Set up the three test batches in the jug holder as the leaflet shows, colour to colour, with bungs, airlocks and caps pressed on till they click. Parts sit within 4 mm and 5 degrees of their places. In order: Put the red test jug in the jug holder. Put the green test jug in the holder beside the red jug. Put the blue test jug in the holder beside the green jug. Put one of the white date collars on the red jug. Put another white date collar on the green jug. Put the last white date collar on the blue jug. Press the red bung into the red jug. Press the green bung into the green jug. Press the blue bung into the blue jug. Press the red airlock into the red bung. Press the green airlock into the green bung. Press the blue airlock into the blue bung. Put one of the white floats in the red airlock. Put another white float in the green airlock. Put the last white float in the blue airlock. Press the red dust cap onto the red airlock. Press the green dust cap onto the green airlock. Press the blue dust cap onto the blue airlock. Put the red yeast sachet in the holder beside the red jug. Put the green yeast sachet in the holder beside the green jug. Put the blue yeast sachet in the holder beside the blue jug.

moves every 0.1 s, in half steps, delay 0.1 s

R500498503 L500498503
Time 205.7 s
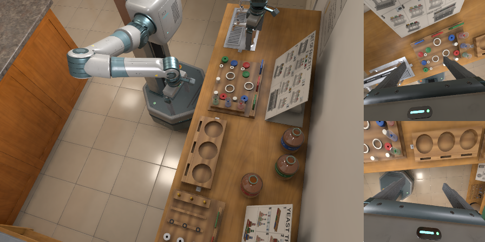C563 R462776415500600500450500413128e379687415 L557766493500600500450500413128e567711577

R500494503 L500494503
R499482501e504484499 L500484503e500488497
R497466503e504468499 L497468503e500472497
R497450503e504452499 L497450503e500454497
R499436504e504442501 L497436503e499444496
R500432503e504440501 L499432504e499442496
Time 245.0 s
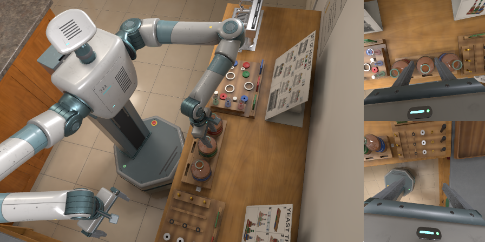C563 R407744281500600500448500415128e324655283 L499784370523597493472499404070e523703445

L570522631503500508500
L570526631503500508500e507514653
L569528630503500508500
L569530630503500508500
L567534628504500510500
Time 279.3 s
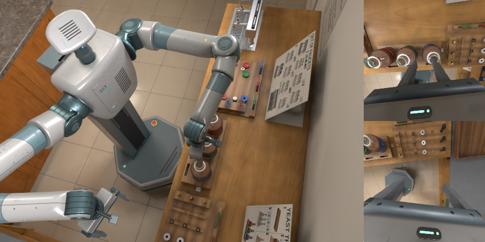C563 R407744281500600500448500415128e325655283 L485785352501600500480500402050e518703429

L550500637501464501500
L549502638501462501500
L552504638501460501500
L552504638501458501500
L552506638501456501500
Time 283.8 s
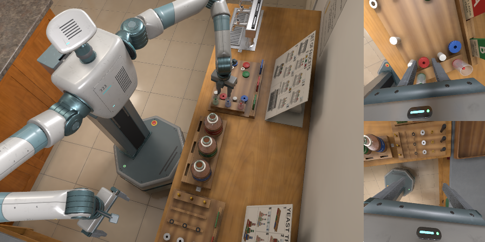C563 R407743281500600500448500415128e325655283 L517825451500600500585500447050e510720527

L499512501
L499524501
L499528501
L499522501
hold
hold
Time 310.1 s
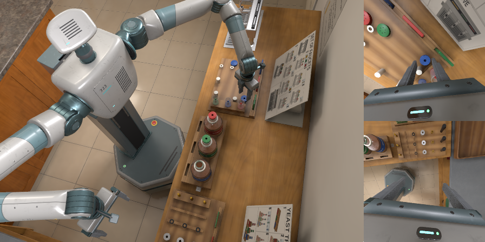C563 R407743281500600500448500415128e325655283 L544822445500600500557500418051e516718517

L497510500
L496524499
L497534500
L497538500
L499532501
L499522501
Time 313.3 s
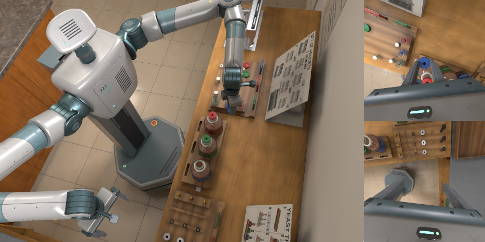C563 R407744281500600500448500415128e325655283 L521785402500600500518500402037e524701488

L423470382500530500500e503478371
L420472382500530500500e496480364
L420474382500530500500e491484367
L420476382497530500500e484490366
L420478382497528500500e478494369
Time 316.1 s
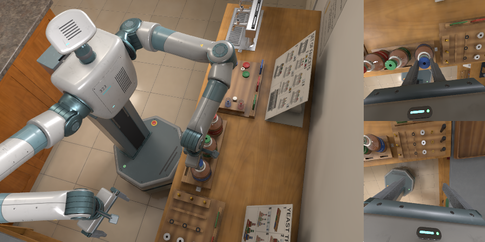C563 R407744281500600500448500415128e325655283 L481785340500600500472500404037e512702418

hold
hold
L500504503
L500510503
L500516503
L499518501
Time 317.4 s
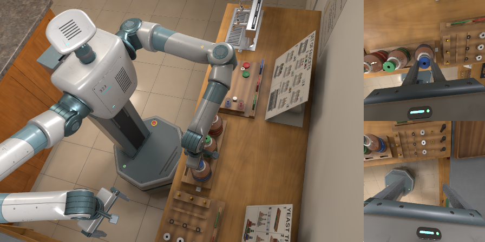C563 R407744281500600500448500415128e325655283 L481788340500600500472500404037e513704418

L500518503
L500522503
L500520503
L500524503
hold
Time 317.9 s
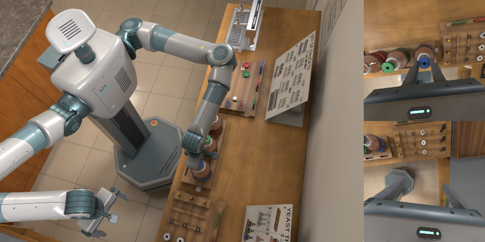C563 R407743281500600500448500415128e325655283 L481790340500600500472500404037e513705418

hold
L500520503
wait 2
L500506503
L500496503
L500492503
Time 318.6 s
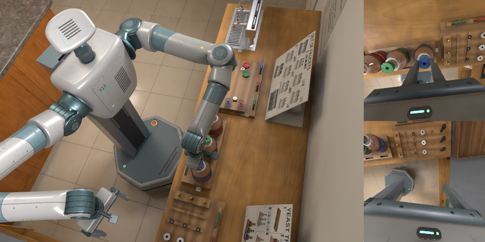C563 R407744281500600500448500415128e325655283 L481791340500600500472500404036e513706418

hold
hold
hold
L499492504500500500515
hold
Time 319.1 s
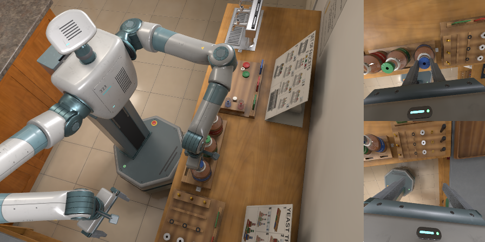C563 R407744281500600500448500415128e324655283 L482791340500600500472500404037e513705418

hold
L500500503
L499492501
L499476501
L506462511
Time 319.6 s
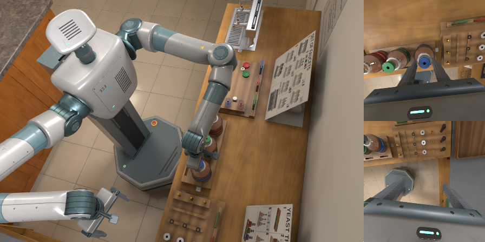C563 R407744281500600500448500415128e325655283 L482789340500600500472500404051e513705418

L517456528
L536462555e526472556
L554474582e536476580
L570486603
L576496614
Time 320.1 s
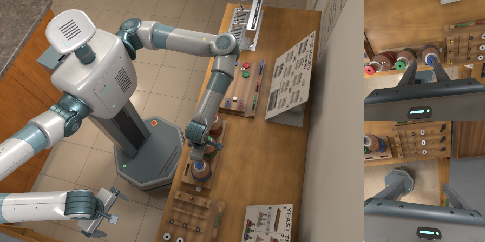C563 R407744281500600500448500415128e325655283 L487783349500600500472500404051e516700425

L577504618
L576510620
L576514620
L574518621e522510623
L574520621e516510626
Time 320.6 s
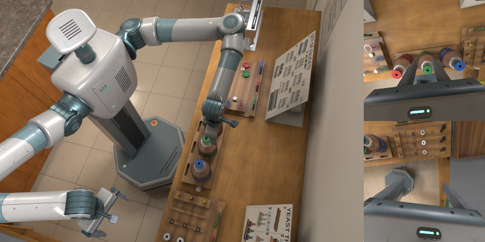C563 R407744281500600500448500415128e324655283 L503784371500600499472499404051e524700450

L574520621e509508622
L571522621
L571524621
L570526623
L570528623
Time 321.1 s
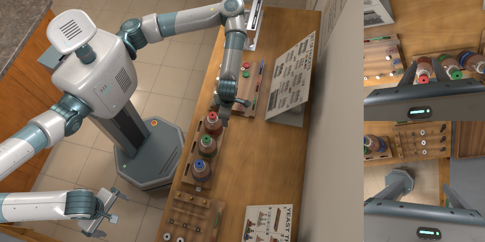C563 R407744281500600500448500415128e324656283 L517789395500600500472499404051e526702475

L569532621
L567536620e479518609
L564542617e477518601
L563550613
L554558599
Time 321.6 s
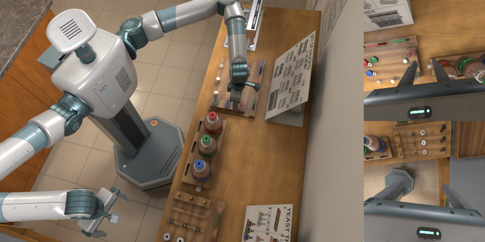C563 R407743281500600500448500415128e324655283 L531796418500600500472499404051e522707499

L541564578
L529558551
L516550530
L507534516
hold
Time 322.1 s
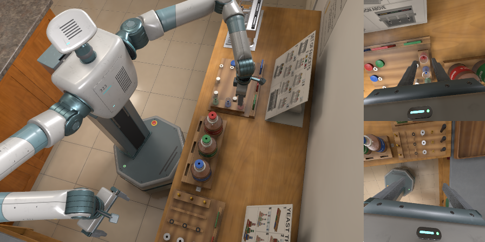C563 R407743281500600500448500415128e324655283 L538807431499600500472500404051e519712509

hold
hold
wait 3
L499498499
hold
hold
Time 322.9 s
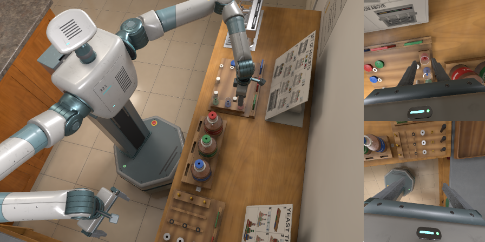C563 R407743281500600500448500415128e325655283 L538809431500600500472500404051e519713509

hold
L497512500
L497524500
L497544500
L497554500
L499556501e506520483
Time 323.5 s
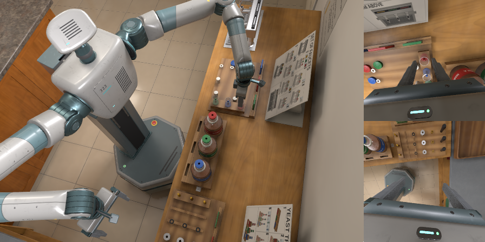C563 R407743281500600500448500415128e324655283 L538812431500600500472500404051e519715508

L499550501
L499536501
L497524500
hold
hold
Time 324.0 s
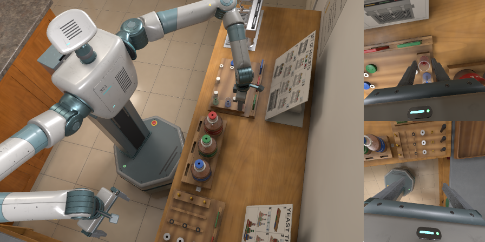C563 R407743281500600500448500415128e324656283 L538822431500600500472500404051e520718506

hold
L499500501500500500460
L499498501500500500460
L499498501500500500465
hold
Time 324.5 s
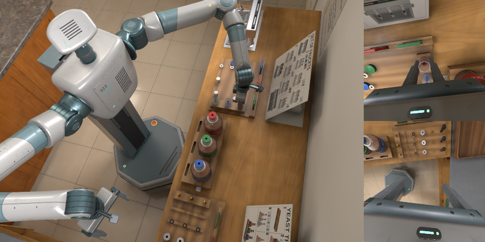C563 R407743281500600500448500415128e324656283 L538822431500600500472500404034e520719506

L499496501
L499484501
L499468501
L499446501
L497428500
L484414490
L467406479
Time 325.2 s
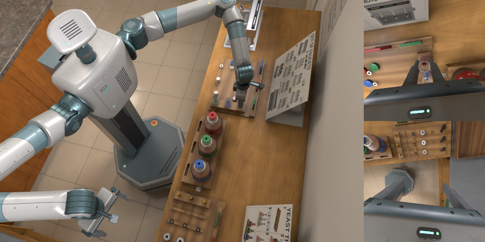C563 R407743281500600500448500415128e324655283 L538816431500600500472500404034e520716508

L449402464
L436400451e510454470
L426400444e512450459
L420400441e512448456
L419400440e512448448
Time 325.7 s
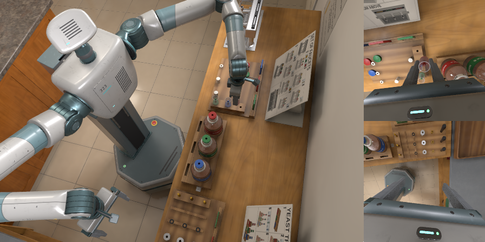C563 R407743281500600500448500415128e325655283 L529797423500600500472500404034e520708505

L418402441
L415404438
L413412437
L413424437
L416442440e508458424
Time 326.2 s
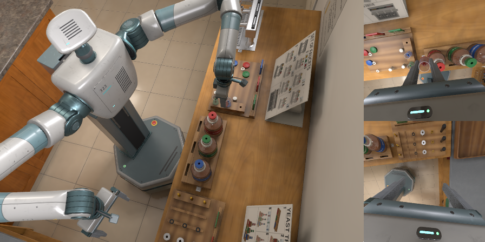C563 R407743281500600500448500415128e325655283 L513778411500600500472500404034e523697494

L429468450
L445492462
L466512478
L482522490
L493522499
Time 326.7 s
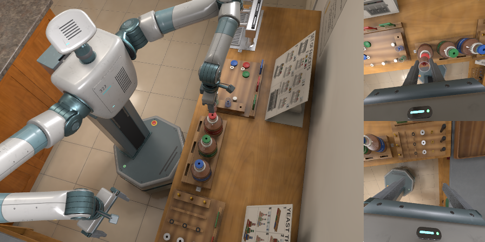C563 R407744281500600500448500415128e325655283 L500772401500600501472501404034e524692481

L497516503
hold
hold
hold
hold
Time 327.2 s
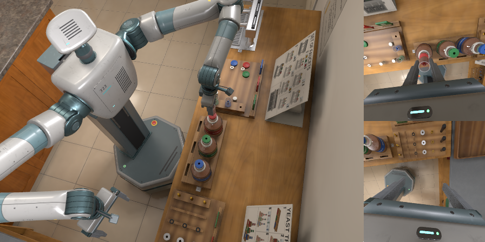C563 R407744281500600500448500415128e324655283 L499775400500600500472500404034e525694480

hold
hold
L500500503
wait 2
L499502504
L499506504
L499510504
L500512503
L500510503
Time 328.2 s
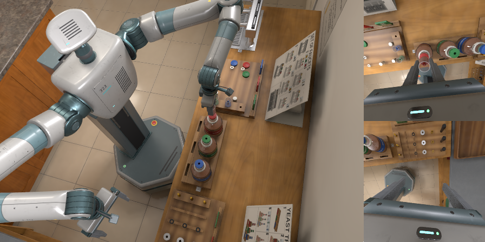C563 R407744281500600500448500415128e324655283 L499776401500600500472500404034e525695480

hold
hold
hold
hold
L499508501
L499518501
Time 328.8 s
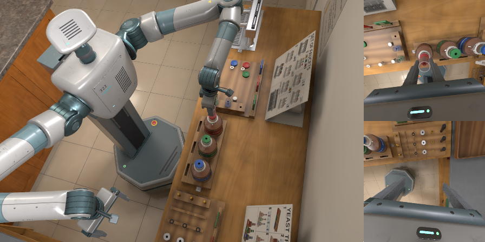C563 R407744281500600500448500415128e324655283 L499778401500600500472500404034e525696480

L499528501
L499530501
L500530503499500499500
L500526503
L499522501
